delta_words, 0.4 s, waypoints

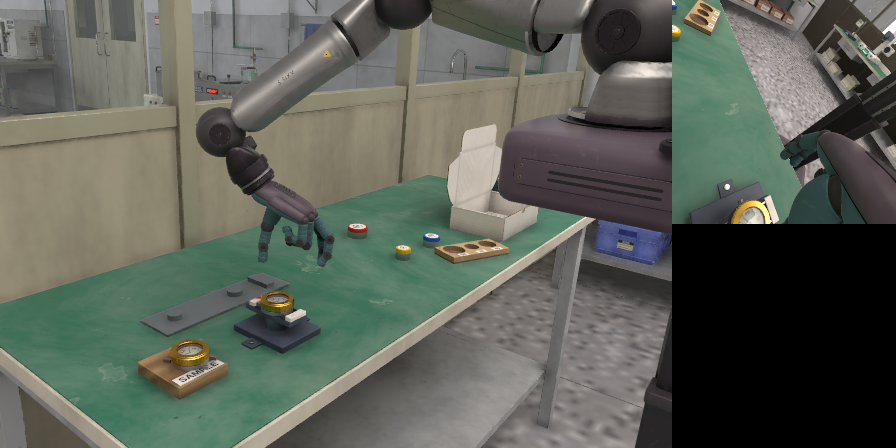R -59 364 935, 0 100 0, 100 0 1, 83, tips 15 -3 125, 24 96 125, 6 96 125, -10 40 66, -22 39 59. Base. Camera 1303, 1 31 95, 100 -4 0

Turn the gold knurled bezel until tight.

R right 35 up 40 away 13 ccw 14t500499500i500500500m500500500r500501500l500500500 B500500500
